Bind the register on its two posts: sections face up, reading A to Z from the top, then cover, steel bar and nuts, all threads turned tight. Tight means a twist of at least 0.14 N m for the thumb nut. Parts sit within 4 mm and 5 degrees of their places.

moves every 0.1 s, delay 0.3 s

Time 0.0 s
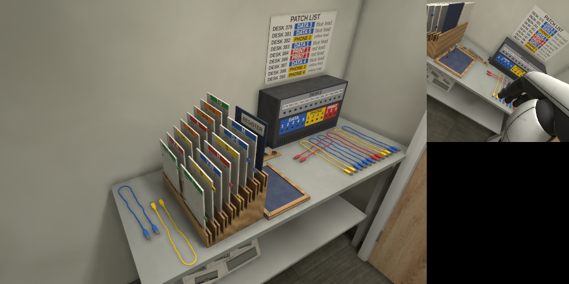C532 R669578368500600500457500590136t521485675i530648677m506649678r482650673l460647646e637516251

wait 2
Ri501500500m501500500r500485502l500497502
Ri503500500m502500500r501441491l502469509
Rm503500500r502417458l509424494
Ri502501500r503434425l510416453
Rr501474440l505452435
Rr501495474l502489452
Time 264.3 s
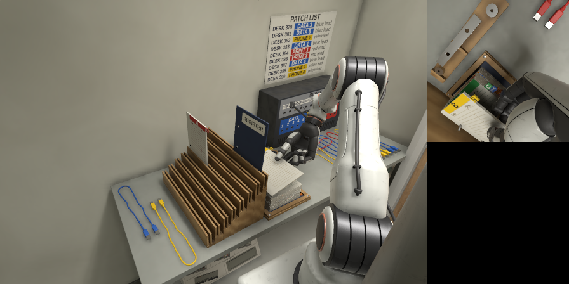C532 R561646449423520440519598508007t521552676i533581678m508579676r486560580l469559573e583548395

R500501499500500499500m500508503
R504502502502500496500
R509503504505500492500
R514504506506500489500m501507503
R517504507506500488500
R519500509506500490500m500497499
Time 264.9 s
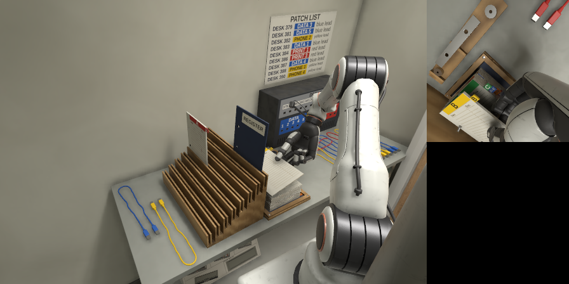C532 R562646450424525440524597510008t521552676i533581678m508581677r486560580l469559573e582547394

R520495510505500493500i499499499m499495498
R515485508503500495500t500499500i500501499r500499502l500499502
R505476504502500496500t500499501i500502500r500496505l500500504
R489464502504500494500r500498508l500499505
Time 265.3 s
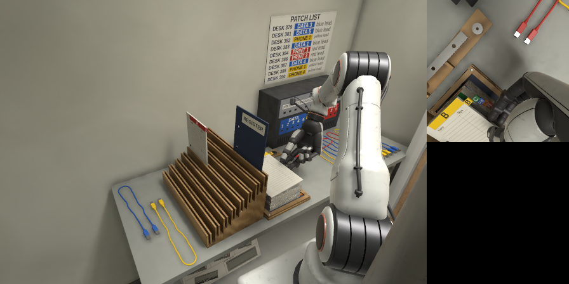C532 R569649454428540443537591518011t521552676i533581678m509586679r486560580l469559573e582544392

R475456500506500491500t501499500i501501500m501500500l502496506
R465448500508499489500t501499500m501501500r500500503l502496505
R462446501509499487500r500500503l501498504
R460444501509500487500r500500503
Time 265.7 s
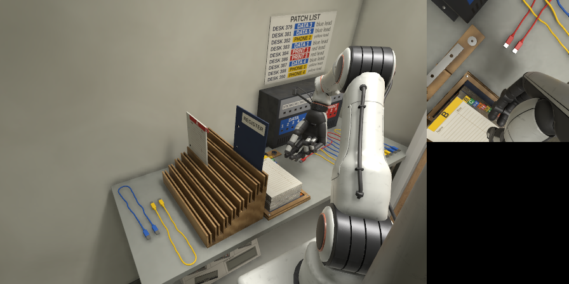C532 R571639457431548445544587522011t521551676i533583678m508582678r486557585l468559577e580540388

R459445500509500487500r500500503l500500502
R457446498510500486500r500500503l500500502
R453448496511500485500r500500503
R449453492512499484500
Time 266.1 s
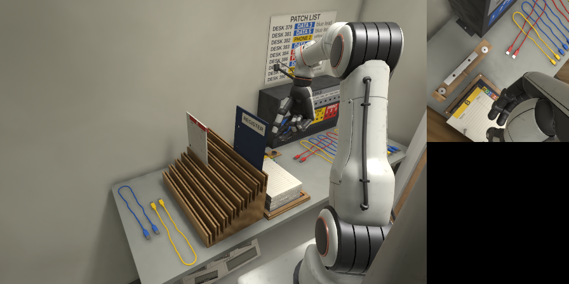C532 R556617458442567454559574533012t521550676i534583678m509583678r486557590l470555582e568527371

R446459489512499482500
R444469484513500481500
R443478481513500481500
R443486479513500481500
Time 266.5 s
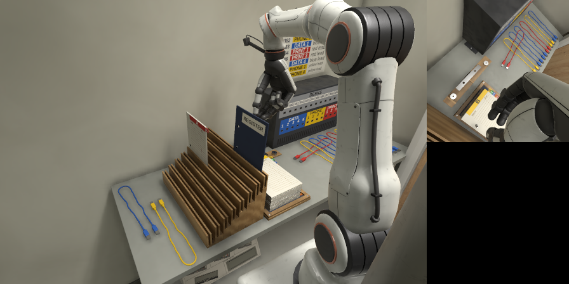C532 R536596456460586468574551545012t521550676i534583678m509583678r486557594l470555584e559520356

R442493478513500481500
R445500479511500483500
R446504482510500485500
R456507488507500490500
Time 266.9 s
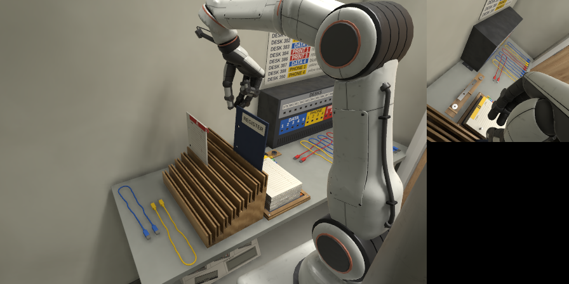C532 R513585449488599489584516551012t521550676i534583678m509583678r486557594l470555584e552519348

R468509494503500494500
R484508500
R495505501
hold
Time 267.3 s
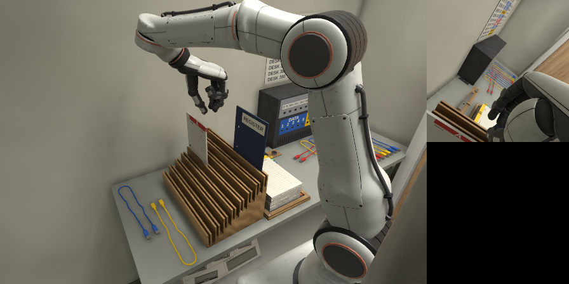C532 R490586442511599507585486551012t521550676i534583678m509583678r486557594l470555584e536523351

hold
hold
hold
R503500500
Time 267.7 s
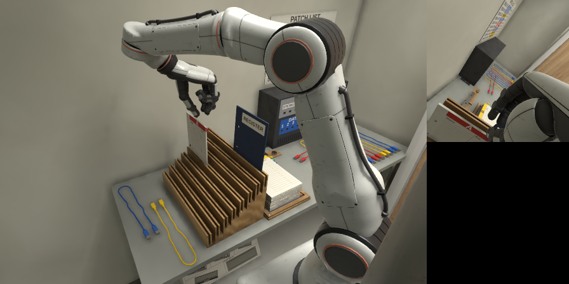C532 R487588442512599507585486551012t521550676i534583678m509583678r486557594l470555584e535524352

R504500501
hold
hold
hold
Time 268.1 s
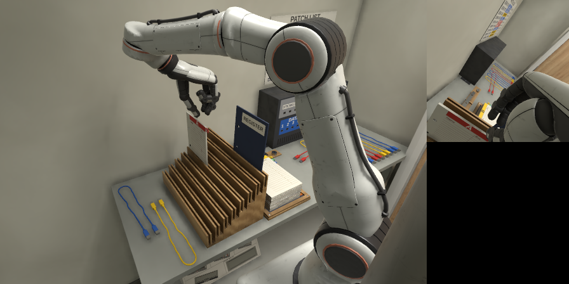C532 R488588442512599506585486551012t521550676i534583678m509583678r486557594l470555584e535524352

R502510499
R502521499501500500500
R501525500
R500522499
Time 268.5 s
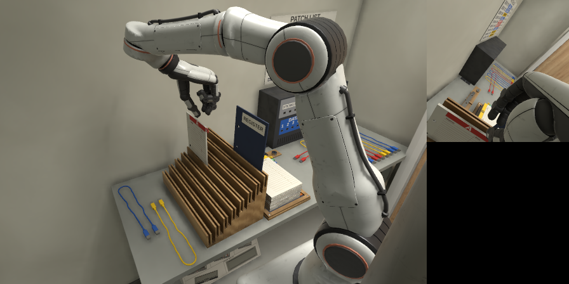C532 R488588442512599507585486551012t521550676i534583678m509583678r486557594l470555584e535524352

R500518499
R501514499t500502500i500498500m500498500
R502507499t500504500i500496500m500496500
Rt500504500m500496500
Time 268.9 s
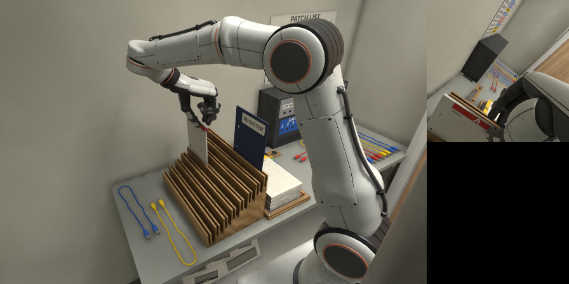C532 R488599442512599507585486551012t521550676i534583678m509583678r486557594l470555584e534524352

Rt500504500i500496500m500495500
R501499499t500504500i500496500m500495500
Rt500499500i500496500m500499500
Rt500505498i499498499m499498499r500500499
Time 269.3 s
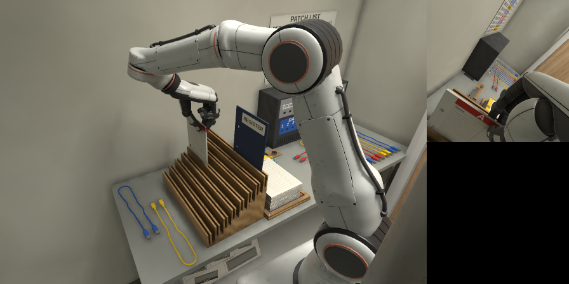C532 R488602442512599507585486551005t522553677i534579678m509579678r486557594l470555584e534525353

Rt501517494i498494497m499494496r499500496l501501497
Rt503527490i497490496m499489495l501501496
Rt503528489i497488495m499488494r500500496l501501496
Rm499487494r500500496l501501496
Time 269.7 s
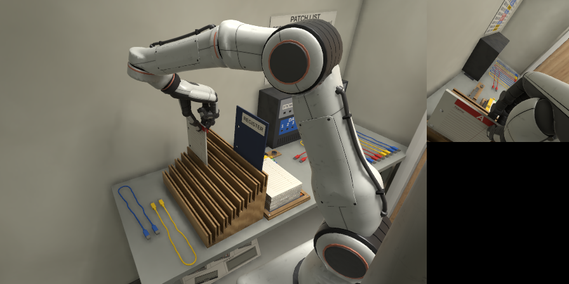C532 R488602442512599507585486551002t522554676i534577678m509577678r486557593l470555584e534525353

Ri497487495r500501496
Rr500501496l500501497
Rr500501496l500501497
hold
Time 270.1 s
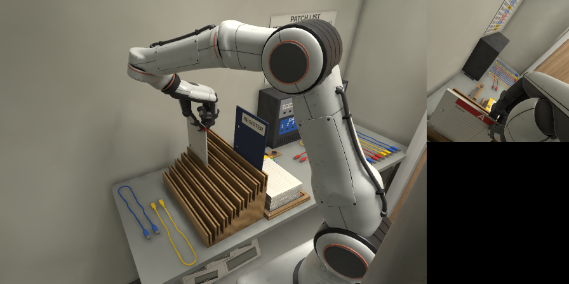C532 R488602442512599507585486551000t521556676i533577678m509577677r486557587l470557578e534525353

Rr500501496l500501497
hold
hold
R501498499r499502498l500501499
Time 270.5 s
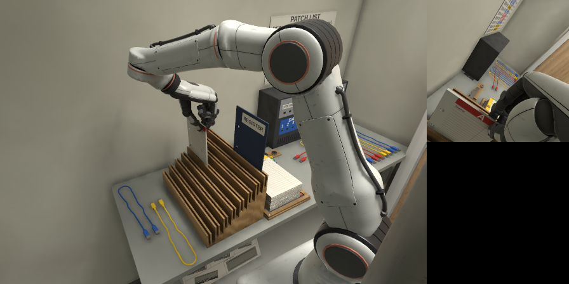C532 R488602442512599507585486551000t521556676i533577678m509577677r486558583l470558575e534525353

hold
hold
hold
R503492501498499504500
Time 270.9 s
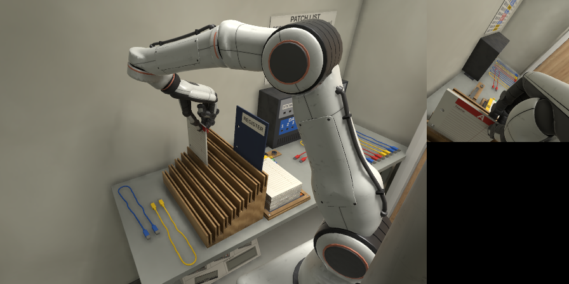C532 R487602442512599507585486551000t521556676i533577678m509577677r486560580l469559573e534525353

R505484502496499508500
R506471502497500507500
R507461502498500504500
R514451507496499506500
R523446514494497509500
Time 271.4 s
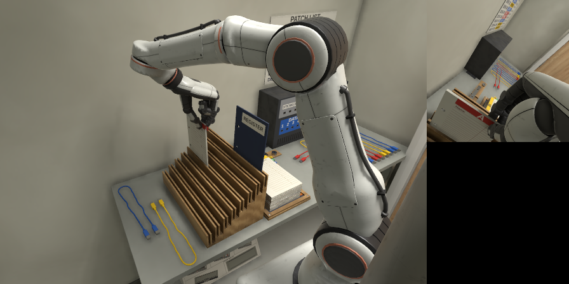C532 R488599442507600504585492552000t521556676i533577678m509577677r486560580l469560572e536523352

R529443520496489508500
R531445524498481504500
R532444527500475501500
R532447529502471500500
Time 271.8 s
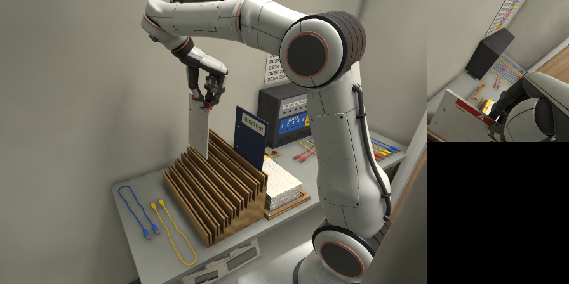C532 R493579446497600497584504554000t521556676i533577678m509576677r486560579l469560572e542522351

R537451531503469499500
R541459530504470499500
R546471529504471500500
R549484526504473500500
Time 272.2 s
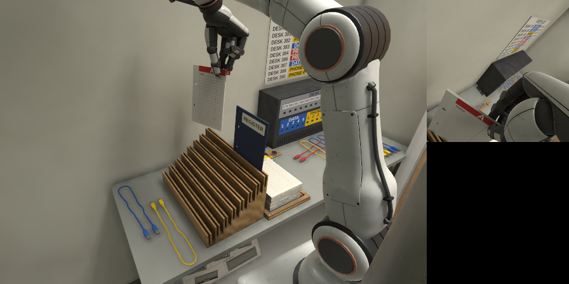C532 R506556458496600493559508580000t521556676i533577678m509576677r486560579l469560572e549520351

R546504522504473501500
R541524516503472501500
R532544509502472501500
R526556505502471501500
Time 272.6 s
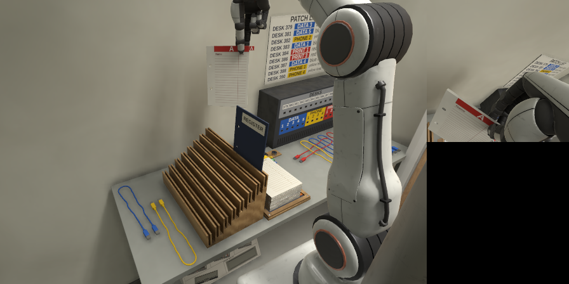C532 R524543471500600495519505598000t521556676i533577678m509576677r486560579l469560572e556519352

R519564501501472501500
R515566498501473501500t502526490
R512566497500474501500
R511563497499476501500
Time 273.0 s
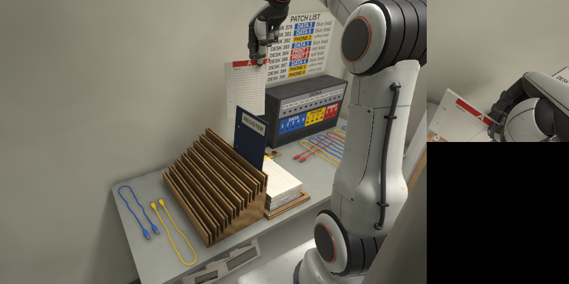C532 R540563477502600497470503595000t521556676i533577678m509576677r486560579l469560572e563518348

R508555498499482501500
R505545498500488501500
R503533497500494500500
R501524498500497500500
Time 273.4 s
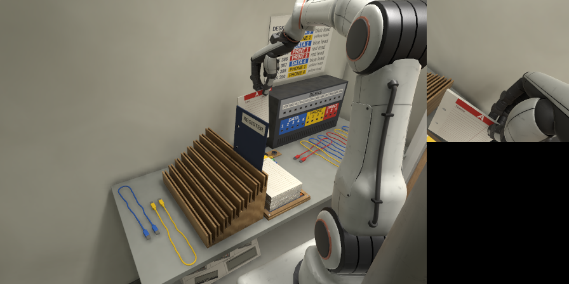C532 R545587477503600498439503579000t521556676i533577678m509576677r486560579l469560572e565519352

R500512498
hold
hold
hold
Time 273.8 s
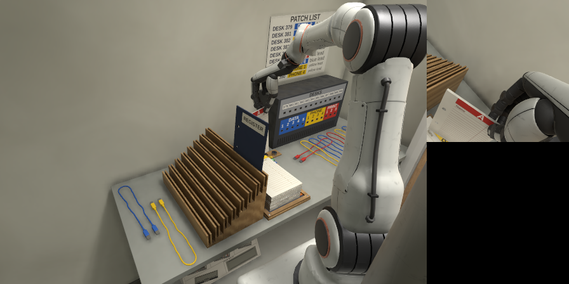C532 R547603477503600498430503571000t521556676i533577678m509576677r486560579l469560572e566520357

R500501499t501520493i498491497m499491496
R500502499499500501500t500507498i499497499m500497499
R502504500495501505500t500499500i500501500m500501500
R504507501489502510500t500499500i500501500m500501500
R506511503483503515500t500498500i500502500m500502500
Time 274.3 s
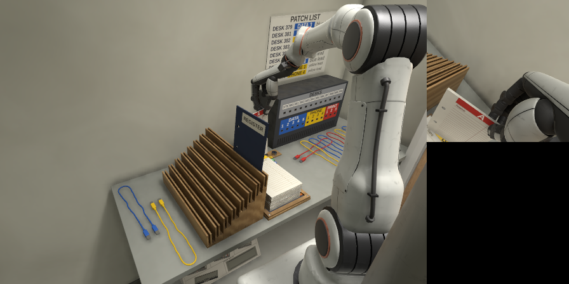C532 R546604477502600498430503571000t521556676i533577678m509576678r486560579l469560572e566520357

R507512505480503519500t500498500i500502500m500502500
R508514505478503521500t501497500i500504500m500503500
R508516504478504522500i500503500
R508518503478504522500t500499500i500501500m500502500r500499502l500499502
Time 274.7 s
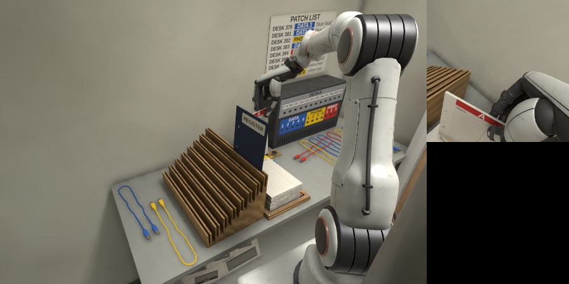C532 R547607477486597479431505572005t521553677i533579678m509579678r486560579l469560572e569524366

R507519503478503522500m500502500r500500504
R507521502479502522500r500500504l500499502
R506524501479503523500r500499503l501500502
R506526500479503523500r500499502l501500502
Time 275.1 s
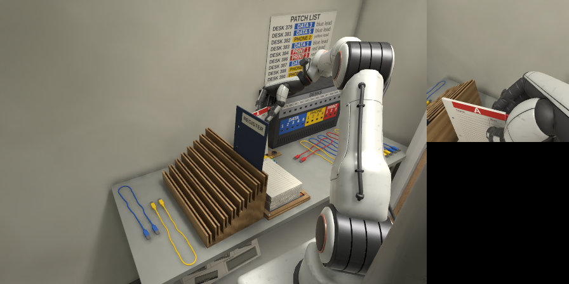C532 R549613477457576451433509573010t521551677i533582678m509582678r486560581l468559573e578539387

R505526500479502522500t500503500i501498500m500497500r500498510l502497510
R504522500483502518500t500505500i501495500m500495500r500498509
R502516499487502514500t500505500m500495500
R500507498493501508500t500505500i500495500m500495500l500500501
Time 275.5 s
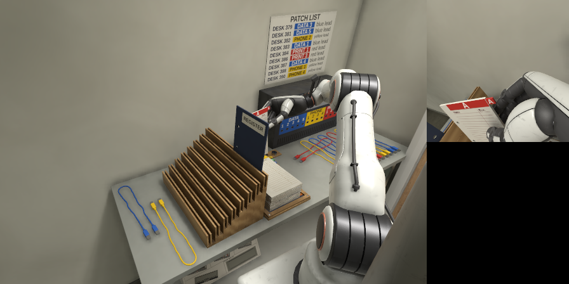C532 R551622477436540434432510573010t521551677i533582678m509583678r486559585l469558577e587560402

R500502498t500499500i499500500m500498500
Rt501510497i498495498m500496498r500500499l500500498
R500498498500500499500t502522492i497490496m499492495r500500496l501500496
R502494498498501497500t503530488i497486494m499488493r500500496l501501496
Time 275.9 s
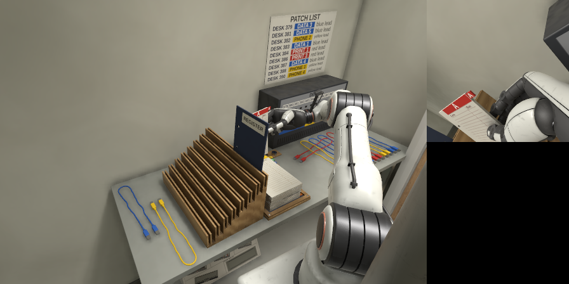C532 R551626477430517431431510572002t521554677i534578679m509577678r486557594l470555585e590575408

R506491497495502495500t503528488r500500496l501501496
R512494493489503490500m499487494r500500496l501501496
R515499488482505485500r500501496
R515503485479506482500t503527489r500501496l500501497
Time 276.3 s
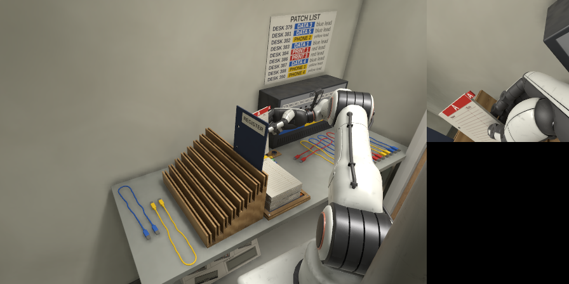C532 R552625477429517431433514573000t521557676i533577678m509577677r486557590l470556581e591574408

R514507484479506481500r500501496l500501497
R513511483479506480500
R511513482478506480500r500501497l500501497
R510515481478505480500
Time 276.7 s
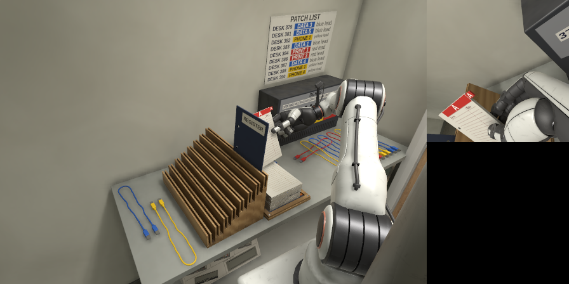C532 R558626473428515433446548569000t521557676i533577678m509577677r486558584l470557576e592565403

R510516482478505481500r499502498l500501498
R509517482478505481500
R509518481478505480500
R508518481478505480500r500502499
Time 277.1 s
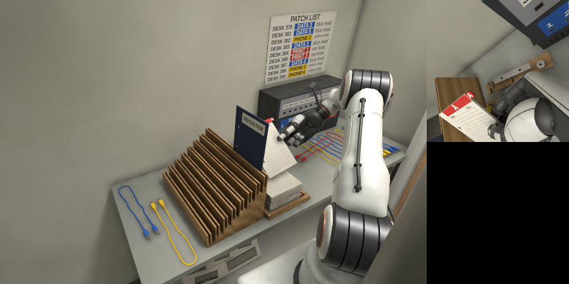C532 R564632466425515435471580552000t521557676i533577678m509577677r486559581l469559573e591557399

R508517482479504482500
R506514485483503486500
R504510489488502490500
R502505493494500494500
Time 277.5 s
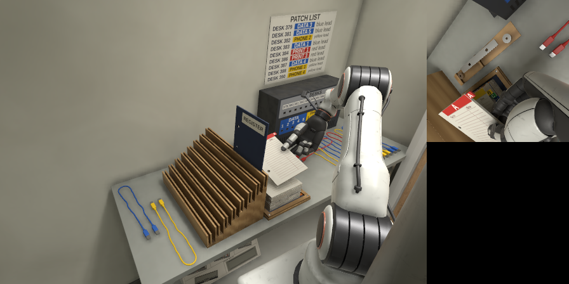C532 R568640458424517438502597523000t521557676i533577678m509577678r486561580l469559572e589554398

R500501497
R499498499500499500500
hold
R499498499
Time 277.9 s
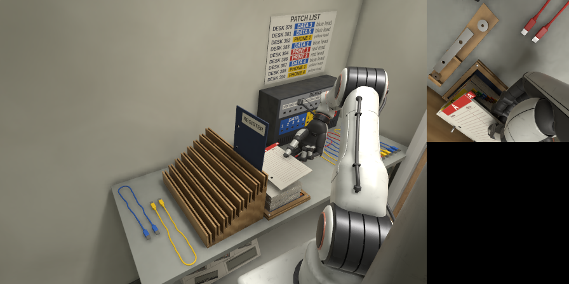C532 R570644455424518438516598508000t521557676i533577678m509577678r486561580l469559572e588555399

R495494498499500503500
R491490496498500505500
R485491492
R481494489500500500500
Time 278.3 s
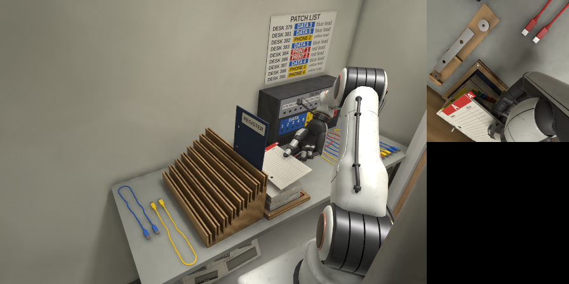C532 R570644455424517438516598508000t521557676i533577678m509577678r486561580l469559572e588556399

R485500491
R492507495
R498509498500500499500
R499508498501500498500
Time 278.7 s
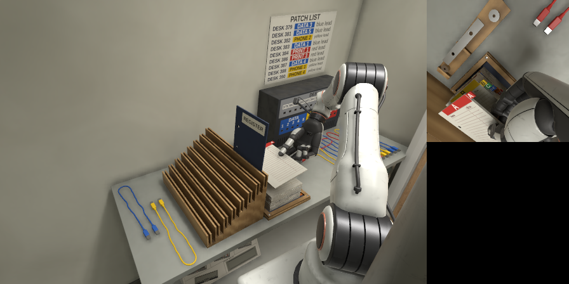C532 R563641451423514437513599507000t521557676i533577678m509577678r486561580l469559572e585552397

R499506498502500497500
R500504499502500496500i498487495m499486492
R501501499502500497500
R500501499
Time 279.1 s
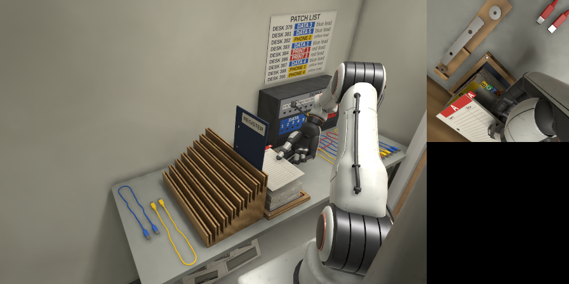C532 R562645451424516437515599508000t521557676i533577678m509577678r486561580l469559572e584552397

hold
hold
R501498499502500500500
R501496499503500499500
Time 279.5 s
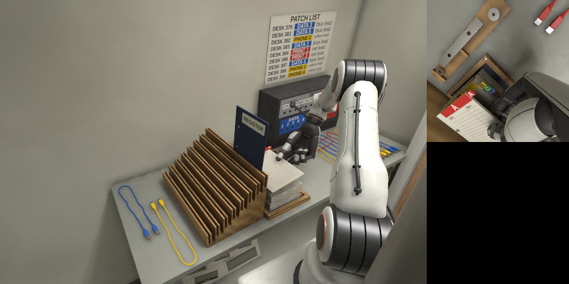C532 R562646451424520438518598510000t522556676i534577678m510576677r486561580l469559572e583550396

R502498499503500498500
R502500500503500497500
R502500500502500497500
hold
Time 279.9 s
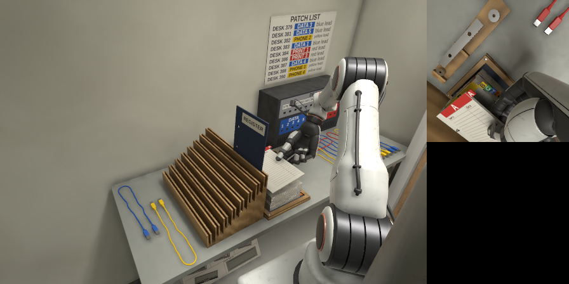C532 R562645451424522438519597512000t522557676i534577678m510577677r486561580l469559572e583549395

hold
R502498500
R503497500501500499500
R503499500502500498500
R503500500502500497500
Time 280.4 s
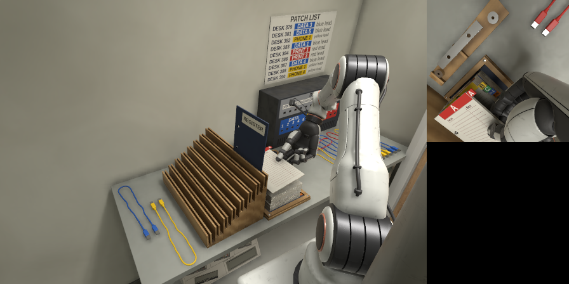C532 R562646451425526439522597514000t522556676i534577678m510577677r486561580l469559572e582547394

R503500500502500497500
hold
hold
R504499500
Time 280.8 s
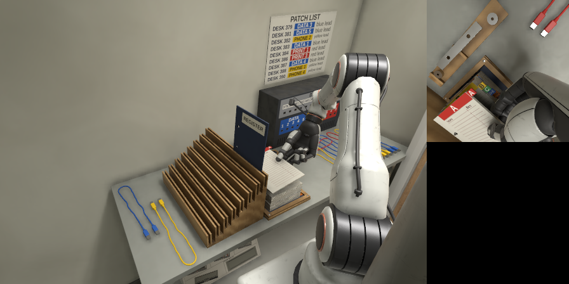C532 R562646451426528440524596516000t522557676i534577678m510577677r486561580l469559572e582546393

R504498499
R505499499501500498500
R505501500502500497500
hold
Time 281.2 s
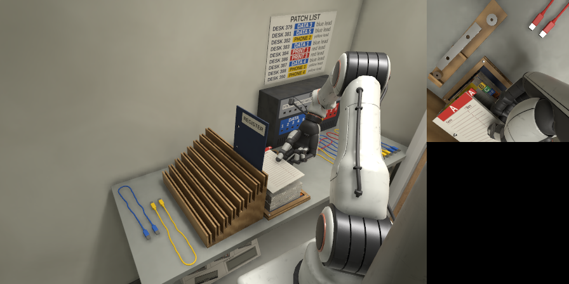C532 R562646451426530440525595517000t522557676i534577678m510577677r486561580l469559572e582545392

hold
R502498500500499498500
R500496500
R501498500501500497500
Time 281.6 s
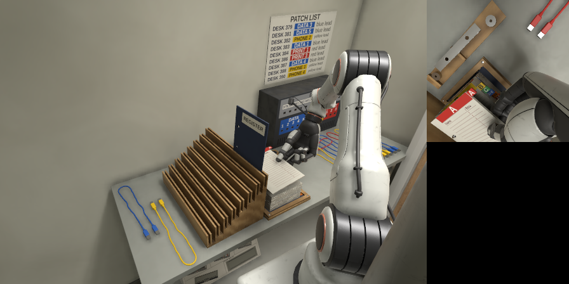C532 R562646451426532440527595518000t522557676i534577678m510577678r486561580l469559572e581544391

R502501500502500495500
hold
hold
R501495500
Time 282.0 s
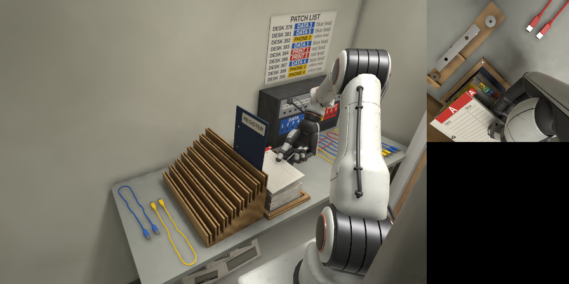C532 R562646451428535440530594518000t521557676i534577678m510578678r486561580l469559572e580543391

R500490499
R501487499
R501487499
R502491500
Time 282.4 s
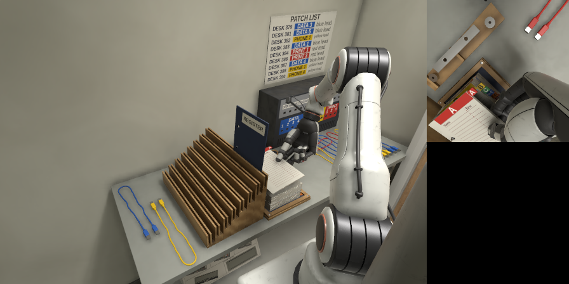C532 R562645451429537440532593519000t521557676i534577678m510578678r486561580l469559572e579542390

hold
hold
R503493500
R502489500
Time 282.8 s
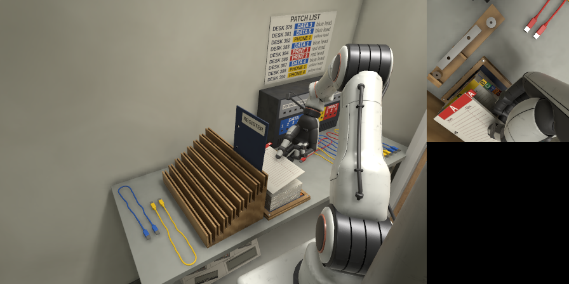C532 R562642450429537441532593519000t522557676i534577678m510577678r486561580l469559572e579540388

R503487500
R504487501
R504491501
hold
R504497501
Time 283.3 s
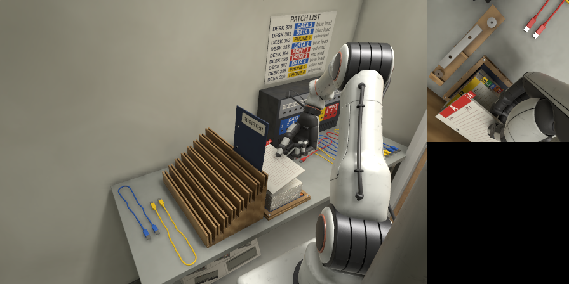C532 R561639450429537441532593519000t522557676i534577678m510577678r486561580l469559572e578539387

hold
R504496501
R504494501
R504492500
R504490500
